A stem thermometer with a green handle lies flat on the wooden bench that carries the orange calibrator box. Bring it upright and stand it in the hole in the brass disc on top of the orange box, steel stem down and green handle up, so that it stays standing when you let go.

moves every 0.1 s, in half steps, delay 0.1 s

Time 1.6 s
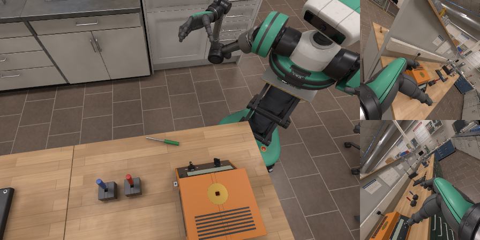C559 R517625417493523403401490505096t515488623i521606624m504606625r487607622l472604602e557699481 L622610326403523510510499599096t515512623i521394624m504394625r487393622l472396602e715669325

hold
Rm500498500
Ri498500500m500481499r500489501l500498501
Ri496500500m500456485r500458494l502476507
Ri495500500m502446462r502437467l506446496
Rm502460457r503451448l507440468
Ri498500500m502484470l505463455
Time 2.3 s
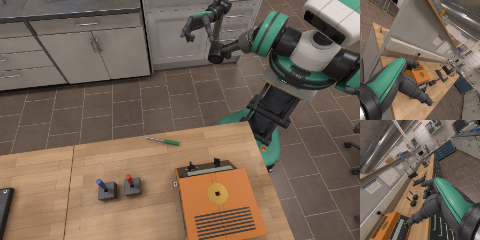C559 R517625417493523403401490505076t515488623i517605624m505552598r489549601l476561605e557699481 L622610326403523510510499599096t515512623i521394624m504394625r487393622l472396602e715669325

Rl501490466
R500500500m500499494l500500486
Ri500499500m500500496r500501495l500501494
R498506492504498503500t500506501i500494501m500500497
R493516479511492508500t500511501i500489501r500500497
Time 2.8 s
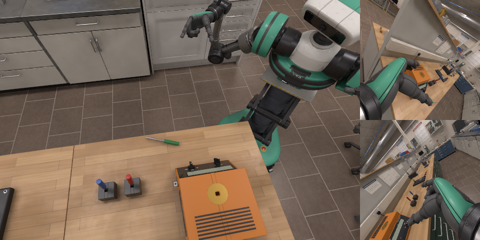C559 R517625417493524403401490504071t515488623i515604624m506544575r490540568l479538561e557699481 L622610326403523510510499599096t515512623i521394624m504394625r487393622l472396602e715670325

R488528464518486513500t500512501i500486501
R484534457525484516500t500513500i500486500
R482538453525482518500t500512500i500487500
R483540450526480520500t500513500i500487500
R483540450526480520500t500513500i500488500
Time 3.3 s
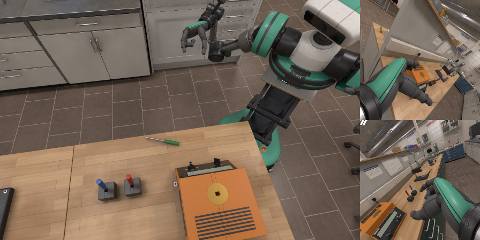C559 R513634406502541409403477488040t515508624i515582625m506544575r490540566l479539560e557698483 L622610326403523510510499599096t515512623i521394624m504394625r487393622l472396602e715670325

R485540449528482519500t500511500i500495500
R485540449528482519500t500499500
R485540449526480520500t500506499i500490499m500500499r500500499l500500499
R484542452526480520500t500501500i500498500m501500500r499500500l501500500
R484542452528482519500i500499500m501500500r500501500
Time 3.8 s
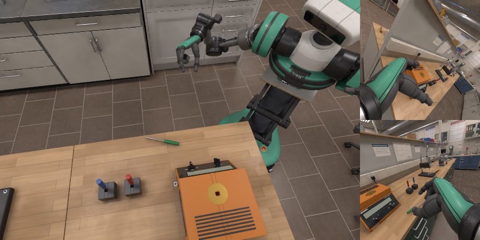C559 R509646393508564424413467463023t515519624i516570625m506544574r490540566l478539559e552692486 L622610326403523510510499599096t515512623i521394624m504394625r487393622l472396602e715669325

R485542449528482519500t500501500i500503500m500500501r500500501
R486540448526482520500m499500500
R487542450526480520500
R487542450526480520500r500500499
R487542450526482520500
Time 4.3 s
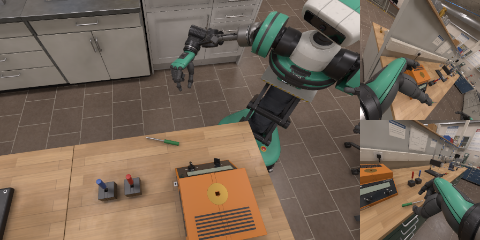C559 R505658381507583444428466440022t515521624i516572625m506544574r490540567l479539560e544679487 L622610326403523510510499599096t515512623i521394624m504394625r487393622l472396602e715669325

R487544450526482520500
R486544453526482520500
R485544454525482518500
R486544451525482518500
R487546450526480520500
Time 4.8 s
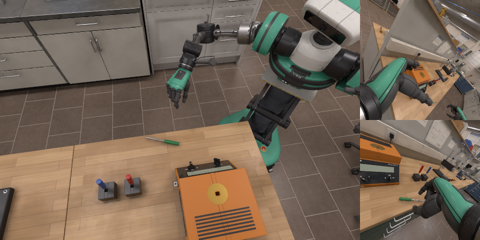C559 R501671369500595467446472421022t515521624i516572625m506544574r490540566l479539560e536666481 L622610326403523510510499599096t515512623i521394624m504394625r487393622l472396602e715669325

R489546449526480520500
R490546451526480520500
R491548453527480522500
R489548454527482522500
R489550454526482520500
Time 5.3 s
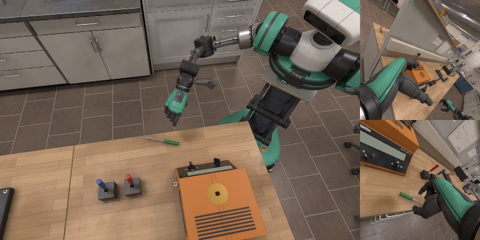C559 R498684357486599491466487407022t515521624i516572625m506544574r490540566l479539560e534672461 L622610326403523510510499599096t515512623i521394624m504394625r487393622l472396602e715669325

R490550455526480520500
R489550458520484517500
R489548463510492511500
R491538471
R495526482
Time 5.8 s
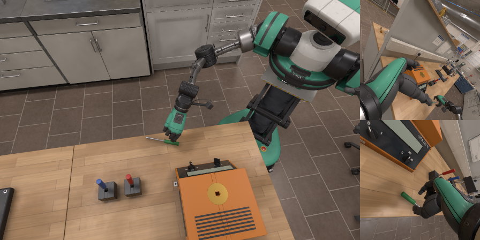C559 R495698347474596506479500402022t515521624i516572625m506544574r490540566l479539560e535673445 L622610326403523510510499599096t515512623i521394624m504394625r487393622l472396602e715669325

R497512490500500500500
R498504496
hold
hold
hold
R490524498
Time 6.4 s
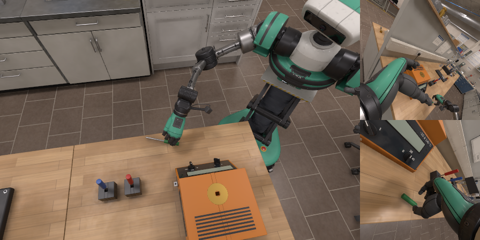C559 R494700345474596506479500402022t515521624i516572625m506544574r490540566l479539560e536674443 L622610326403523510510499599096t515512623i521394624m504394625r487393622l472396602e715670325

R480548497500502500500
R484554499
R491542500
R498530501
R500520500
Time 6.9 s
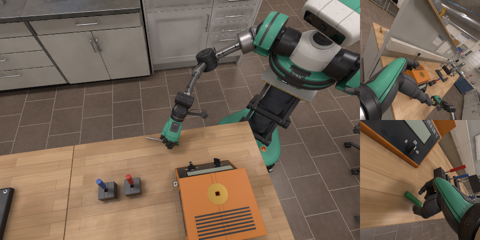C559 R491710344474596506478501402022t515521624i516572625m506544574r490540566l479539560e537677442 L622610326403523510510499599096t515512623i521394624m504394625r487393622l472396602e715670325

R500512500
R500514500
R498514501500500500500t501506500i500496500m500500499r500500499l500500499
Rt502511499i501491499m500500497r500500497l500500497
Rt502514498i501488498
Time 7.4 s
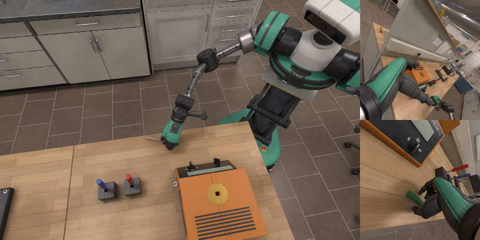C559 R491712344473596506478500402023t514520624i515572625m506544574r490540566l479539560e538678442 L623610326403523510510499599096t515512623i521394624m504394625r487393622l472396602e715670325

R498514501t502511498i501492498m500500497r500500497l501500497
Rt502502500i500501500m500500497r500500497l501501497
R500506504t501497501i499505501m500500497r500500497
R502500508t501492502i498509502m500500497r500501498l500501498
Ri499508502m501500500r500501500l500500501
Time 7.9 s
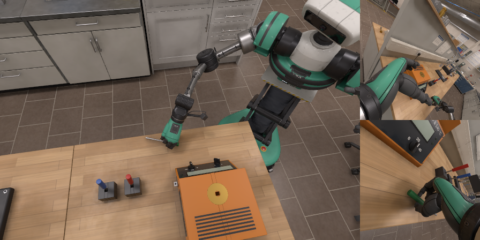C559 R491712345473596506478500402008t514530623i516564623m506544569r490540561l479540555e537678443 L623610326403523510510499599096t515512623i521394624m504394625r487393622l472396602e715670325

Rm500500503r500501503l500500503
Rm500500504
Rm500500503r500500503l500500503
Rt501503500i500496500m500500502
Rt502508499i501491499m499500500r499500500l500499500
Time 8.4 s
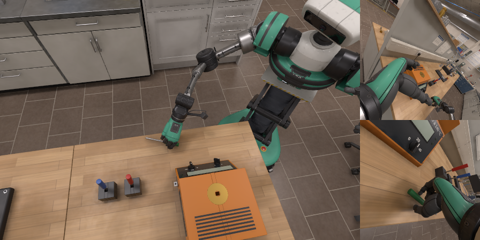C559 R491712345473596506478500402019t514524624i515571625m506543571r491541563l479540557e537678444 L622610326403523510510499599096t515512623i521394624m504394625r487393622l472396602e715670325

Rt502510498i501490498m500500497r499500497l500500498
Ri501492498
Rt501506499i500495499m500500497r500500497l501501498
Rm500500497r500500497l501501498
Rm500500497l501501498
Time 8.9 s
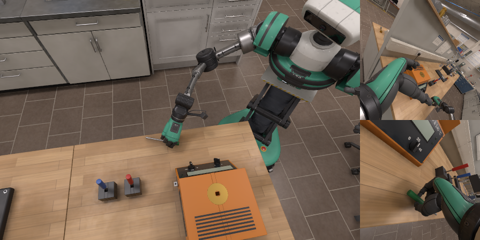C559 R491712345473596506478500402006t515532623i516562624m506543569r490541561l479540556e537678444 L622610326403523510510499599096t515512623i521394624m504394625r487393622l472396602e715670325

Rl500500499
R498500501t500501500i500499500m500500501r500500501l500500501
Rt500499500i500501500m500500502
Rt500498500i500501500
Rt500498500i500502500
Rt500498500
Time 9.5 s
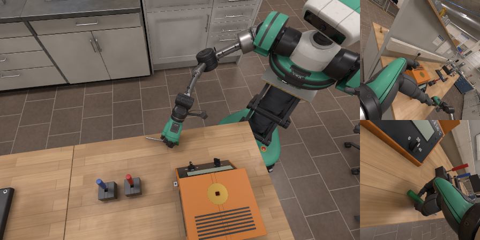C559 R491712345473596506478500402007t515531623i516563624m506543567r490541561l478541555e537678444 L622610326403523510510499599096t515512623i521394624m504394625r487393622l472396602e715670325

hold
Rt500500501i499501501m500500507r500499505l500498504
Rt500502501i499499501
Rt500503501r500500504
R500500500t500504500i500496500
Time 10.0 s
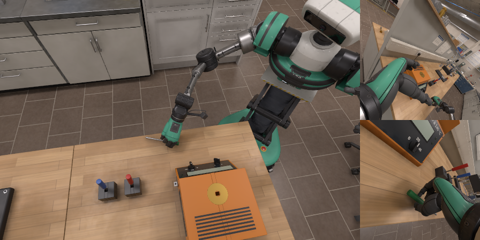C559 R491712345473596506478500402008t515530624i515564625m507543573r490540565l478539558e537678444 L622610326403523510510499599096t515512623i521394624m504394625r487393622l472396602e715669325

Rt501505500i501495500
Rt501505500i500499500
Rt501504499i501496499m500500499
Rt501508497i501492497m500500497r500500497l501501498
Ri501491497l501501497
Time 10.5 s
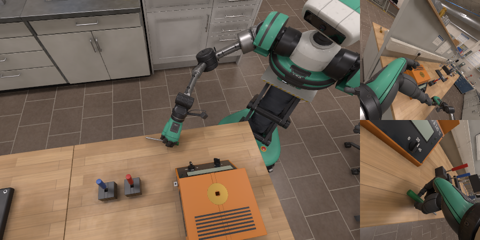C559 R491712345473596506478500402005t515533625i515563626m507543574r490540566l478539559e537678444 L622610326403523510510499599096t515512623i521394624m504394625r487393622l472396602e715670325

Rt501509497i501490497m500500497r500500497
Ri501491498m500500497r500500497l501501498
Rm500500497r500500497l501501498
Rt501506499i501494499m500500497r500500497l500500498
Rt501505499i501496499m500500497r500501498l500500498
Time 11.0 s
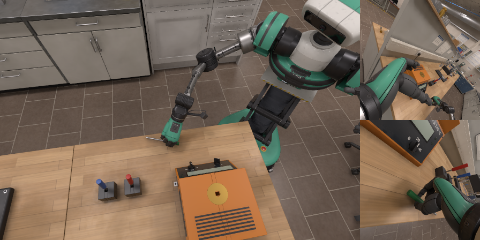C559 R491712345473596506478500402004t515533624i515561625m507544570r490540561l479540555e537678444 L622610326403523510510499599096t515512623i521394624m504394625r487393622l472396602e715670325

R500496500
R500488500r500501500
R502476499499500498500m500500501l500500501
R504466500495502496500
R505452502490506489500
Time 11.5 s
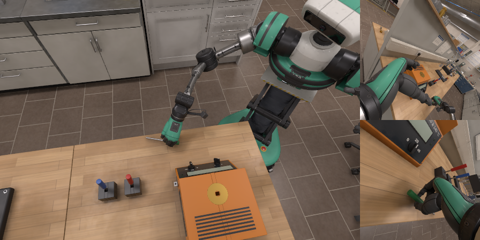C559 R491710345474596506478500402005t515533624i516562626m507544567r490541559l479540554e537677444 L622610326403523510510499599096t515512623i521394624m504394625r487393622l472396602e715670325

R507438501486510482500
R508422498482514478500
R507414496480514474500
R508410494479516473500
R510410488478516471500e493476490
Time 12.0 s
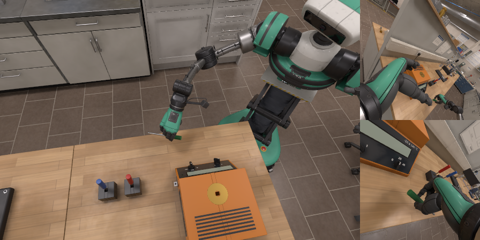C559 R494693344490599494468491406005t515533624i516562626m507544568r490541560l478540554e536674444 L622610326403523510510499599096t515512623i521394624m504394625r487393622l472396602e715670325

R514412484478516471500
R515414481478516471500
R518418475476516472500
R518420470477516474500
R523424466479514473500
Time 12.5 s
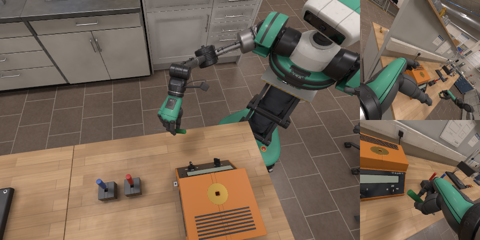C559 R498670339513596473451483414005t515533624i516562626m507544568r490541560l478540554e535669439 L622610326403523510510499599096t515512623i521394624m504394625r487393622l472396602e715670325

R524426460479516473500
R526432455476516472500
R528436451476516472500
R529440448477516474500
R534446444477516474500
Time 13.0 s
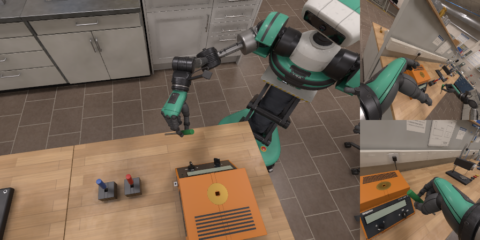C559 R505651327531582452435481426005t515533624i516562626m507544568r490541560l478540554e536665430 L622610326403523510510499599096t515512623i521394624m504394625r487393622l472396602e715670325

R536450440476516472500
R537456437478516471500
R538460435477516474500
R541466433477516474500
R543474432476516472500
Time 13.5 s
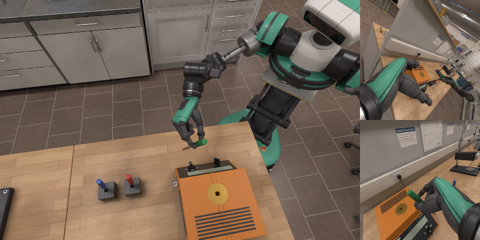C559 R515637310540561432421486440005t515533624i516562626m507544568r490541560l478540554e542664419 L622610326403523510510499599096t515512623i521394624m504394625r487393622l472396602e715669325

R544480429476518472500
R545490427479518473500
R545498427479516473500t500506498i500494498
R541510436482512478500t501507498i501493498m500500499l501500499e531508472
R533518451486508487500t501508498i501492498m500500498r500501499e514502488
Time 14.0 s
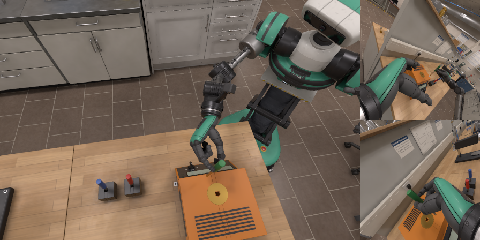C559 R526632290541535416411497455005t515533624i516562626m507544568r490541560l478540554e551667407 L622610326403523510510499599096t515512623i521394624m504394625r487393622l472396602e715669325

R521518471492506493500t501509498i501491497m500500497r500501498l500501498e502500499
R510518485t501508498i501492497e496500502
R502512495t501505499i501495499m500501499e493498504
Rm500500501r500500501l500500501e493496504
R501502502t501505499m500500502l501499502
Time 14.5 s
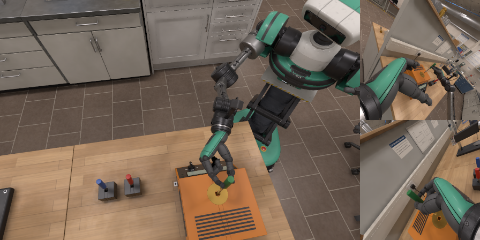C559 R531636282539527412409500459005t515533624i516561625m507544565r490542558l478541552e552667406 L622610326403523510510499599096t515512623i521394624m504394625r487393622l472396602e715670325

Rr500499502
hold
R500498500
R500500500
R503508501
R504518503m499500501
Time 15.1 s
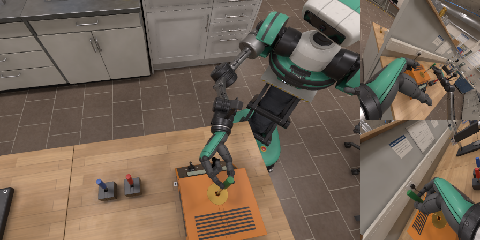C559 R531637282539527412409500459005t515533625i516562626m507544567r490541560l479540554e552667407 L622610326403523510510499599096t515512623i521394624m504394625r487393622l472396602e715670325

R505524504
R505524504
R504518503
R501514502
R500512500
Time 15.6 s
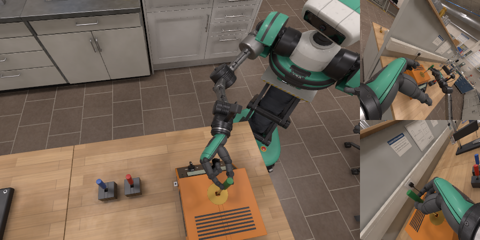C559 R532642283539527412409500459005t515533625i516562626m506544567r490541560l479540554e552671408 L622610326403523510510499599096t515512623i521394624m504394625r487393622l472396602e715670325

R500512500
R500512500
R501512502
hold
R500502500
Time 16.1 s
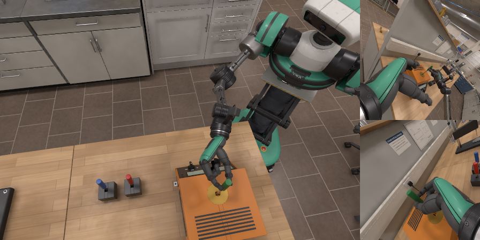C559 R532646283539527412409500459005t515533625i516562626m506544567r490541560l479540554e552673409 L622610326403523510510499599096t515512623i521394624m504394625r487393622l472396602e715670325

hold
hold
R501512502
R501526502
R500538500
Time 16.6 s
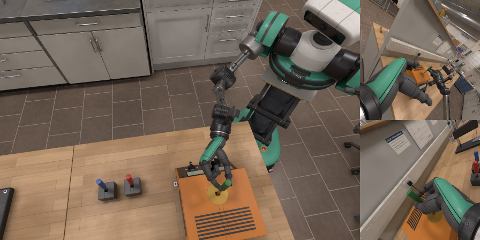C559 R532648283539527412409500459005t515533625i516562626m506544567r490541560l479540554e552673409 L622610326403523510510499599096t515512623i521394624m504394625r487393622l472396602e715669325

R500540500
R500540500
R500534500
R500524500
R501518502
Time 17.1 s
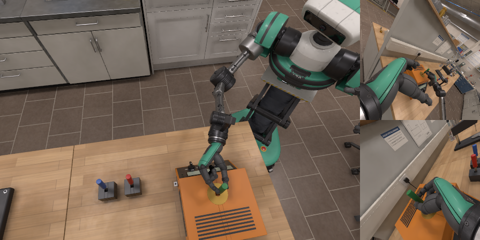C559 R532658283539527412409500459005t515533625i516562626m506544567r490541560l479540554e553679411 L622610326403523510510499599096t515512623i521394624m504394625r487393622l472396602e715670325

R501510502e496498505
Re495496503
hold
hold
Rt499503499i500496499
R498502501t500501500i500499500
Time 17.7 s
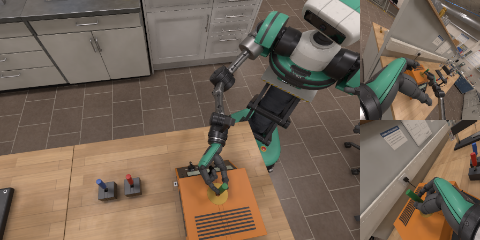C559 R533659283539527412409500459005t516533625i516562626m506544567r490541560l479540554e553679412 L622610326403523510510499599096t515512623i521394624m504394625r487393622l472396602e715670325

Rt500499500i500501500
R497500504t500499500i500501500
R498498505t500498500i500502500
R497496508t500497500i500503500
R494492514t500495500i500505500m500500501r500500501l500500501
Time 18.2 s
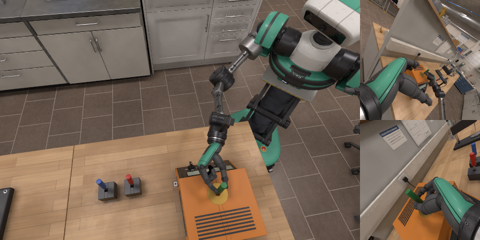C559 R532660283539527412409500459008t516531625i516564626m506544568r490541560l479540554e553679413 L622610326403523510510499599096t515512623i521394624m504394625r487393622l472396602e715670325

R489488526t499490500i499509500m500500502r500500502l500499502
R487484541t499486499i499513499m500500502r500498503l500499504
R490476555t499486499i499513499m500500502r500498503
R504460568t500491500m500500502r500500502
R520446576i500504500m500500504r500500502l500500502
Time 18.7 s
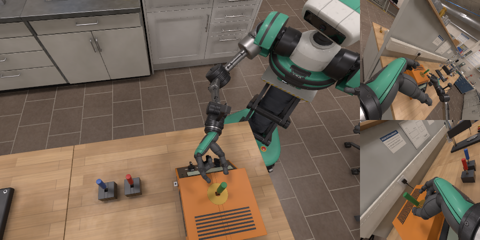C559 R530655293539527412409500459032t515514624i515580625m506544570r491539564l479539558e549682419 L622610326403523510510499599096t515512623i521394624m504394625r487393622l472396602e715670325

R525444573
R524452562r499500502e477496537
R515472537503498501500e484492525
R505490513r500501501
R501498502500498500500
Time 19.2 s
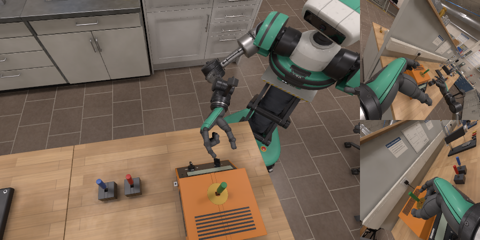C559 R534644308539528412409500459036t515512625i515582625m506544574r490540566l478539560e544682429 L622610326403523510510499599096t515512623i521394624m504394625r487393622l472396602e715670325

R502500499
hold
hold
hold
hold
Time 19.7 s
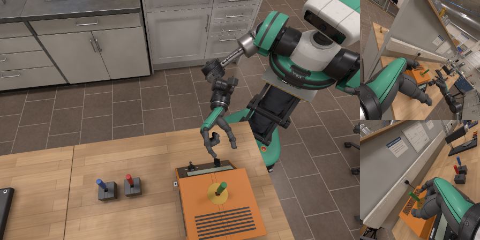C559 R534644308540527412409500459036t515512625i515582625m506544574r490540566l478539560e544682429 L622610326403523510510499599096t515512623i521394624m504394625r487393622l472396602e715670325

hold
hold
hold
hold
